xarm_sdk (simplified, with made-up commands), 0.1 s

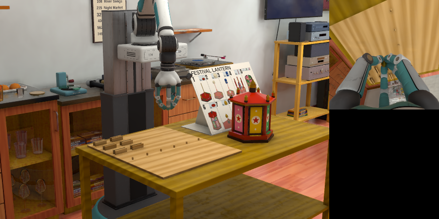R 556 -288 169, 0 -1 -100, 30 -96 1, 13, tips 0 -14 147, 13 -5 147, 8 11 147, -9 12 148, -41 -13 147. Base. Camera 1928 -1527 605, -73 65 -24, 67 75 0
arm.set_servo_cartesian([555.8, -287.7, 168.6, 179.7, -0.1, 17.2])
arm.set_gripper_position(68)
arm.move_thumb(0.0, -14.4, 146.6)
arm.move_index(12.7, -4.7, 147.0)
arm.move_middle(8.2, 11.4, 147.2)
arm.move_ring(-8.6, 11.8, 147.8)
arm.move_little(-41.3, -13.4, 146.6)
base.move(0.0, 0.0, 0.0)

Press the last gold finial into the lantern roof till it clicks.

arm.set_servo_cartesian([574.7, -240.8, 188.0, 180.0, -0.1, 17.2])
arm.set_gripper_position(57)
arm.move_thumb(0.0, -14.1, 146.5)
arm.move_index(12.3, -4.3, 146.4)
arm.move_middle(8.0, 10.8, 146.9)
arm.move_ring(-7.6, 11.0, 147.2)
arm.move_little(-36.3, -11.9, 146.6)
base.move(0.0, -0.1, 0.0)
